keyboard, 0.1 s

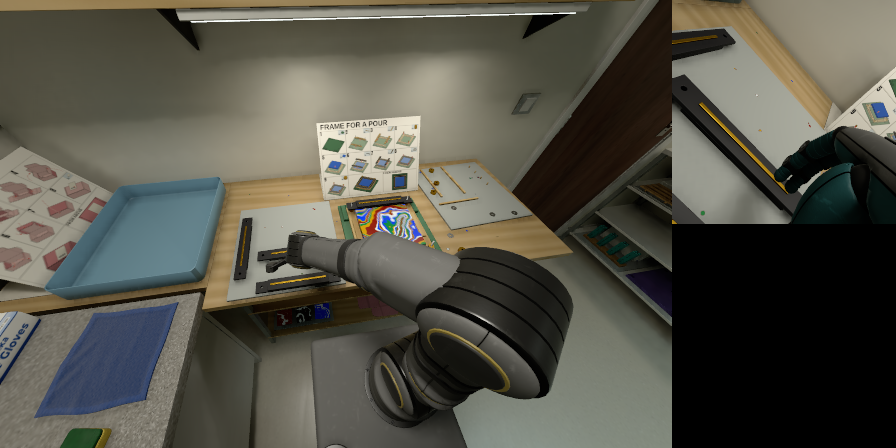R -89 545 353, 1 100 1, -15 -1 99, 43, tips 12 11 104, 17 67 106, 3 68 106. Base. Head -9 49. Camera 653, 0 75 66, 100 0 0

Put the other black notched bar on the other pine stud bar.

> a2 f13 s2
